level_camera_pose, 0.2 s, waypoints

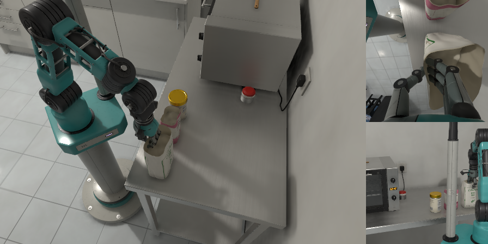R -115 730 455, 1 100 -1, 97 -1 -25, 0, tips 0 -8 121, 19 5 122, 0 5 123, -19 4 123. Camera 1795, 0 81 59, 100 -1 0
R471683364501600499597499475000t500500500i500500500m500500500r500500500

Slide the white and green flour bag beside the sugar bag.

hold
